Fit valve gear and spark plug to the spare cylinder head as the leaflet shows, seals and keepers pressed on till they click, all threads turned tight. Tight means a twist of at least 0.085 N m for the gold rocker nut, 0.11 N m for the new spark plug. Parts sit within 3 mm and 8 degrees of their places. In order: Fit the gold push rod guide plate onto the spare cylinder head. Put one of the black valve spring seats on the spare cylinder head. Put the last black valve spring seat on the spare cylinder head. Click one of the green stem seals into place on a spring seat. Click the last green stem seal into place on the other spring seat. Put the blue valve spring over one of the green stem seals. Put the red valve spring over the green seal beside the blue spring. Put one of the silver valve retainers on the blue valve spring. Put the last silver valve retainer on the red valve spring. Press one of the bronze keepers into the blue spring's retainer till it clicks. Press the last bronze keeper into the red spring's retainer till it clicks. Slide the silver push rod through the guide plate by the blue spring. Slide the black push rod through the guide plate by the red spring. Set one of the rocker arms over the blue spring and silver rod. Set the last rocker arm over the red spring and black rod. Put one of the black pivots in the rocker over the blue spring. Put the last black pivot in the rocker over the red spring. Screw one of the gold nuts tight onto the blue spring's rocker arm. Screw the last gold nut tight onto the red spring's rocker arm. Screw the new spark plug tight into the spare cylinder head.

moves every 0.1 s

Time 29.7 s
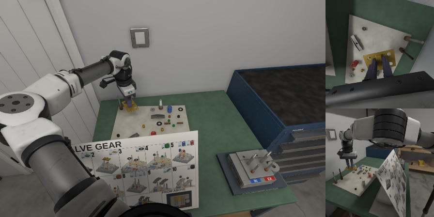C544 R460629388500600501451500587015e427558304

R547491478499520500500e503491500
R550495477499522500500e504495503
R550496477500522500500e506495505
R550495477500521500500e508494507
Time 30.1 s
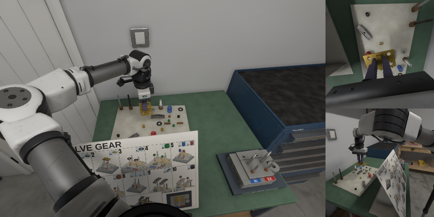C544 R480626378500600501480499598015e429555305

R551495477499522500500e510496510
R551495478499522499500e512497512
R550496477500521499500e514497513
R550495477500521500500e516497515
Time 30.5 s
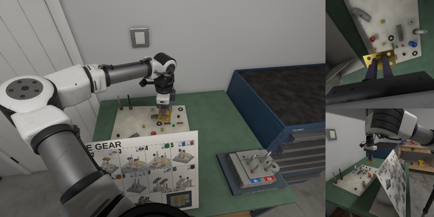C544 R502624368500600500512500599015e434553310

R550495477500522500500e520498518
R550495477500522500500e522498518
R550495477500522500500e525499519
R550495477499522500500e528499520
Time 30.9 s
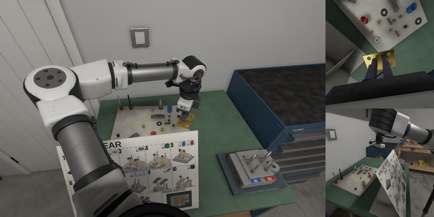C544 R524622358500600501544500590015e444552317

R551495477499521499500e529500520
R551495477500521499500e533500520
R550495477500522500500e535499519
R550495477500522500500
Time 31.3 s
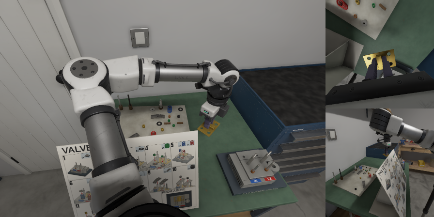C544 R546620348500600500571500571015e459552326

R550495477500522500500
R550495476500522500500
R550495477500521500500e545499512
R550495477500521499500e546499509
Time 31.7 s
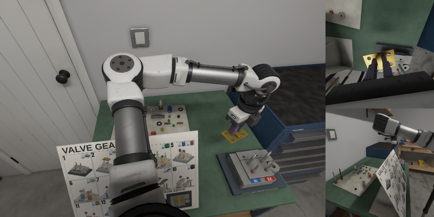C544 R567618338499600500590500544015e478552333

R549495477500521499500e547502507
R546499478500520500500e545506506
R539503482500517500500e540505503
R523509489500510500500
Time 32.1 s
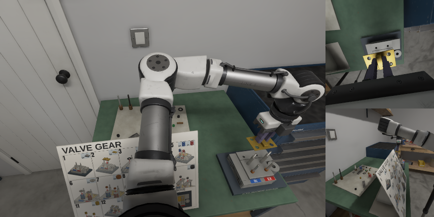C544 R587618328500600500599500516015e497554335

R507513497
R500511500
R500505500500500499500
R500501500
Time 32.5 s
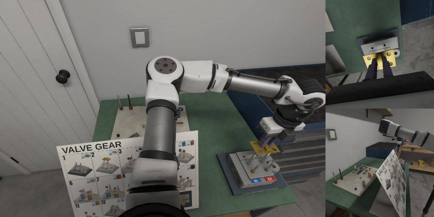C544 R589622327500600500599500513015e499556336

hold
hold
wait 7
R499504500
R498508500501499500500
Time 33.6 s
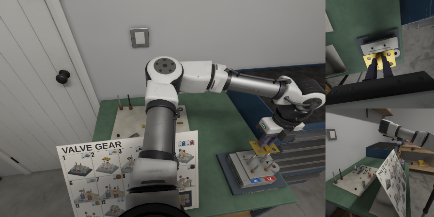C544 R588623328500600500599500513015e499557336

R498512501
R498515501
R499516500
R500515500
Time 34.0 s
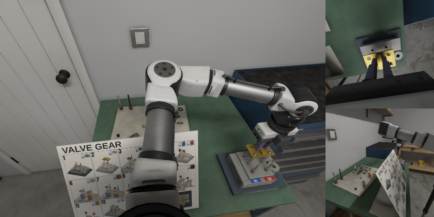C544 R588629328500600501599500514015e499560337

R500511500
R500507500
hold
hold
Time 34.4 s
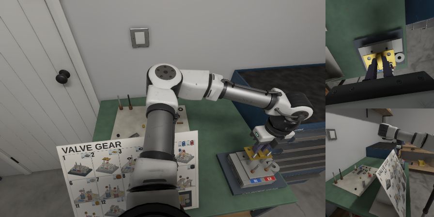C544 R588633328500600501599500514015e499562337

hold
R500505500e501499500
R500512500e503501500
R500516500
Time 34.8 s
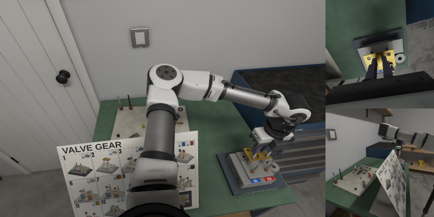C544 R588635328500600501599500514015e499562337

R500518500
R500519500
R500518500
R500514500
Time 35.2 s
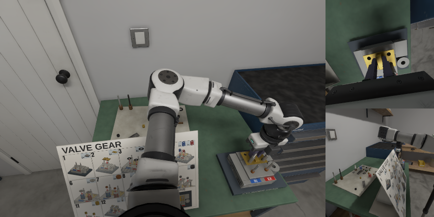C544 R588643328500600501599500514015e500567338

R500510500
R500505500
R500502500500500500510
R500501500500500500507
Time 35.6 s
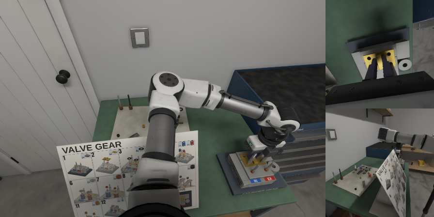C544 R588646328500600501599500514016e500568338

hold
hold
hold
hold
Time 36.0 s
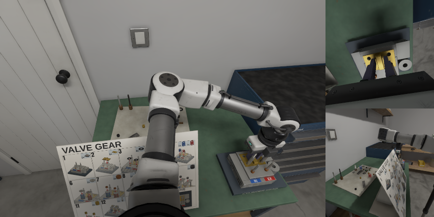C544 R588646328500600501599500514023e500568338

R500500500
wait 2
R500491500
R500480500e500486498
R500467500
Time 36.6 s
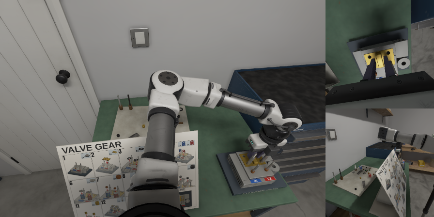C544 R588642328500600501599500514023e500566338

R499457500500500500521
R498451502
R494455508e492477495
R484477522
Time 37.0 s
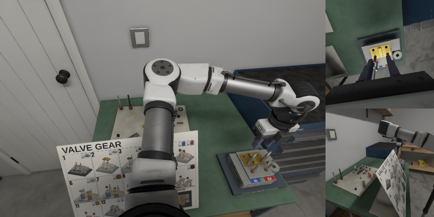C544 R587623329501600501599499514043e497557336

R474500535
R469513542
R468515543e474510500
R469514542e475506498
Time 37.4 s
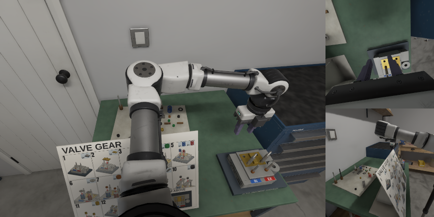C544 R575625346501600500599499514044e485560336

R469514541e478507498
R469514542
R469515543500500501500
R469514542
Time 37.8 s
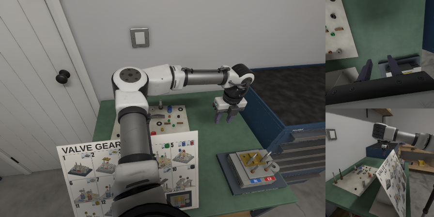C544 R561632364500600500599500514044e476564335

R469514542e487509498
R468514541e489507498
R469514541e492510499
R469514542e496510500
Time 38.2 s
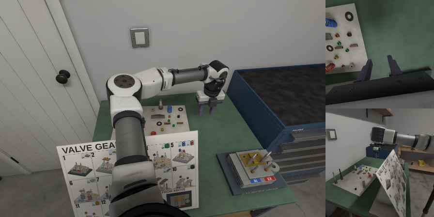C544 R548638382500600500599500514044e472569335

R469514542
R469513542
R470513541
R472513539
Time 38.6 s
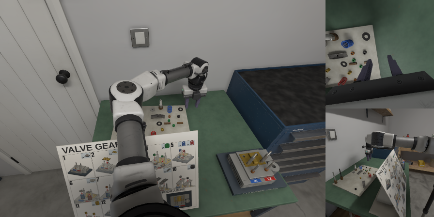C544 R534644401500600500599500514044e473574336

R474512536e513510504
R481509527e513504503
R489505516
R495502508
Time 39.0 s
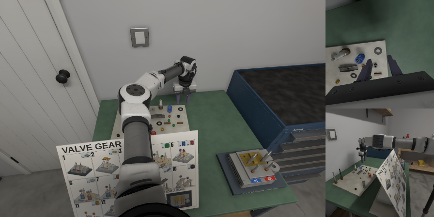C544 R526647412500600500599500514044e478577337

R498500504
R499501502500500500500
hold
hold
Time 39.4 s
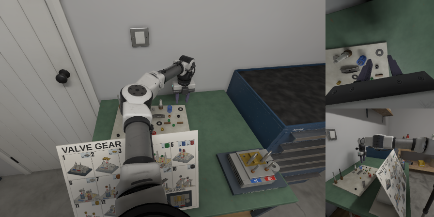C544 R525648414500600500599500514044e479578337

hold
hold
Re502490500
Re505480500
Re506480500
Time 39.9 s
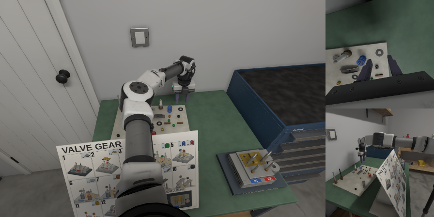C544 R525648413500600500599500514044e480574337

R501499500e507481499
Re508482499
hold
Re504494500
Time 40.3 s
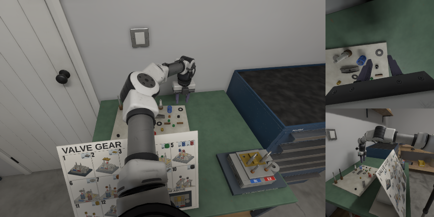C544 R525648413500600500599500514044e482568337

hold
hold
hold
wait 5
R499508500500500500497
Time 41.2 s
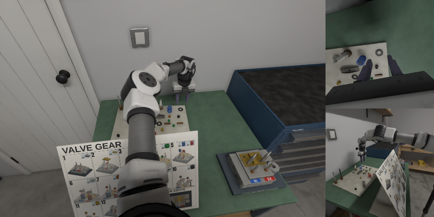C544 R525648413500600500599500514044e483567337

R499517500
R499525501
R500529501
R500526500500500500497
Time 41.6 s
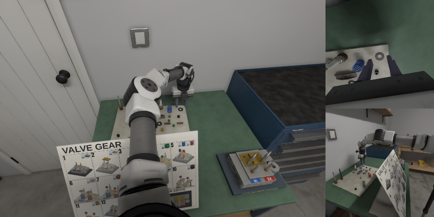C544 R525658414500600500599500514041e484573338

R500519500
R500510500
R500503500
hold
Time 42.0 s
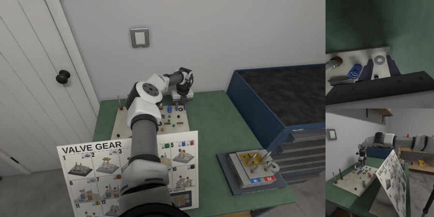C544 R525663414500600500599500514038e485576338

R500501500500500500497
hold
R500501500501500500497
hold
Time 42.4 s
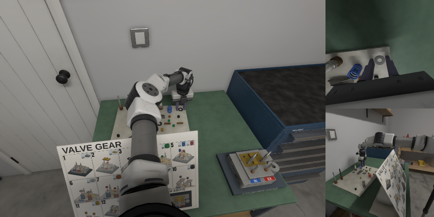C544 R525663414500600500599500514032e484576338

R500501500500500500497
hold
R500502500500500500497
hold
R500502500500500500497
R500502500500500500497
R500502500500500500497
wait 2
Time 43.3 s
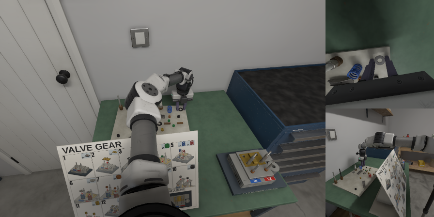C544 R525663414500600500599500514029e484576338

R500493500500500500497e500493500
R500482500e498486499
R500467500e497479499
R501459497e494475497
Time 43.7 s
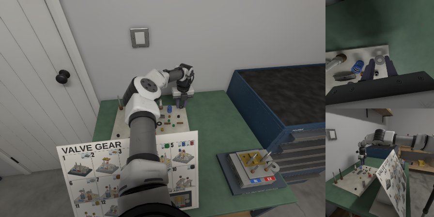C544 R525655413500600500599500514029e483571337

R508462486e490471495
R517472472e487469493
R523481462e487470491
R525487457
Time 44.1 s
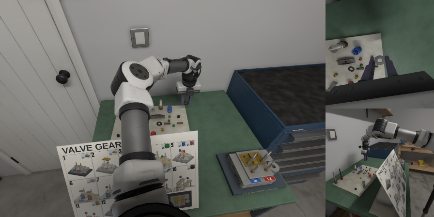C544 R531642403500600501599500514029e478557334

R526490455e488484493
R527490455e489489494
R527489455e491494496
R527489455e494496497
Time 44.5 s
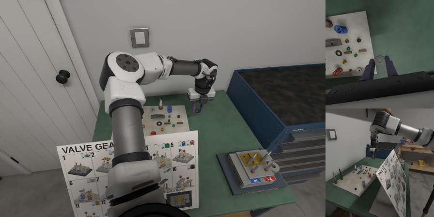C544 R542637383500600501599500514029e473551332

R526490455e495501499
R526490455e499501500
R526490455e501504502
R527489455
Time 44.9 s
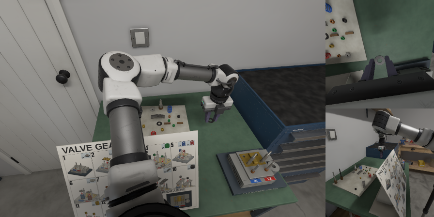C544 R553633364500600501599500514029e472552331

R527490456
R527490455e511505504
R526490455
R526490456
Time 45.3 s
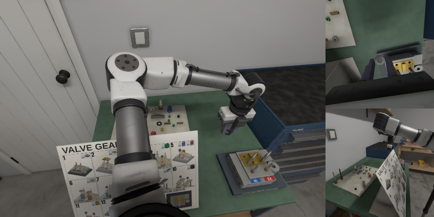C544 R565628344500600501599500514029e477552333

R527489455
R527489455e523504505
R526489455e526506505
R525492457499500499500e528502503
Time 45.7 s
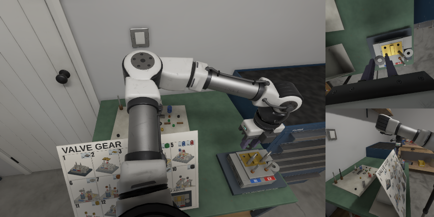C544 R576623325500600501599500514029e488552334

R521503465e525501502
R515515475e521505502
R507520487e513508502
R502516497
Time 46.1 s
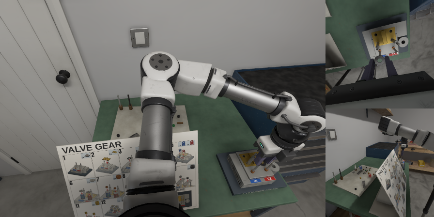C544 R583628314500600500599500514029e496553335

R500510501
R500505500
hold
R500501500
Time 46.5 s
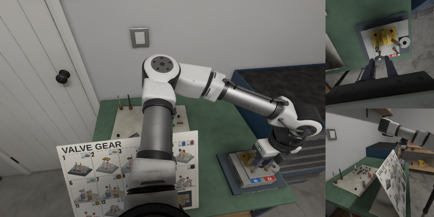C544 R583631314500600500599500514029e497555335

hold
hold
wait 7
R500505500
R500511500501500500500
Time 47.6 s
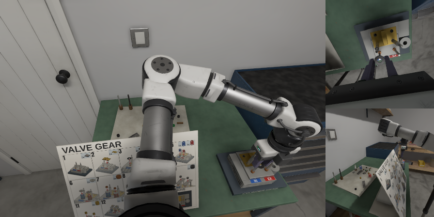C544 R583632314500600500599500514029e497556336

R500517500
R500521500
R500523500e504509502
R500522500
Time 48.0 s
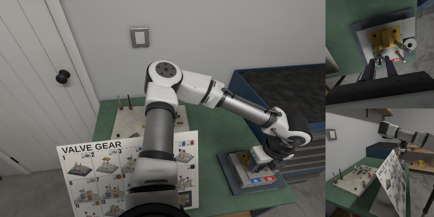C544 R583641314500600501599500514029e498560336

R500516500
R500510500
R500506501
R500505500
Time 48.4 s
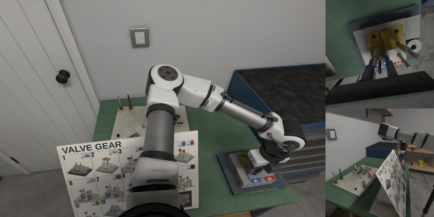C544 R583646314500600501599500514029e499562337

R500504500
R500504500
hold
R500501500
hold
hold
R500501500500500500509
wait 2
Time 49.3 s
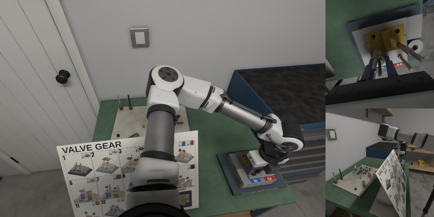C544 R583647314500600501599500514029e499563337

hold
hold
hold
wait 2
R500495500
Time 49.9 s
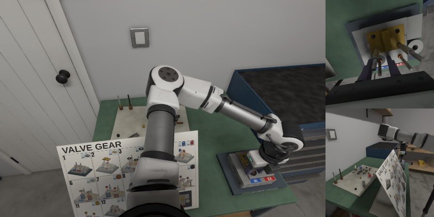C544 R583647314500600501599500514038e499563337

R500486500
R500472500e496483497
R500459500e495476495
R496452503500499500506e489476494
